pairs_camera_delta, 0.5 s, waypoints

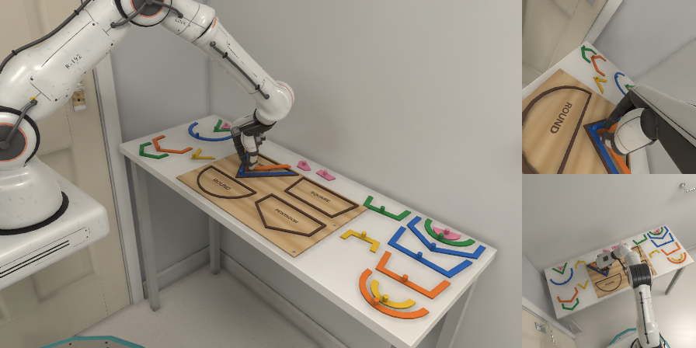R -40 -34 1339, 6 80 60, -54 -48 69, 0, tips 21 52 176, 23 79 178, 9 64 89, -14 61 80, -31 59 73. Base. Camera 690, 3 -86 -51

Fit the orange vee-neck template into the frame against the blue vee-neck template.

position x=-2 y=+7 z=+3 rotation rx=-0.4 ry=-0.1 rz=+1.1 thumb thumb_x=+1 thumb_y=+9 thumb_z=-3 index index_x=+2 index_y=-9 index_z=-3 middle middle_x=+0 middle_y=+0 middle_z=+0 ring ring_x=+0 ring_y=+0 ring_z=+0 little little_x=+1 little_y=+0 little_z=+1
